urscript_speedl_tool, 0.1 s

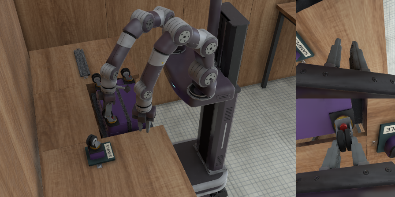R -206 1167 1251, -12 99 -4, 29 0 -96, 27. L -28 1164 1130, 0 100 0, 97 0 -24, 22. Base. Camera 1273, -1 66 75, 100 1 0

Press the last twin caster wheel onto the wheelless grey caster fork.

speedl(in_tool([-0.002, 0.000, -0.007, 0.00, 0.00, 0.00]), a=5) # right
rq_move(255) # right
speedl(in_tool([0.000, 0.000, 0.000, 0.00, 0.00, 0.00]), a=5) # left
rq_move(194) # left
set_base([0.000, 0.000, 0.00])
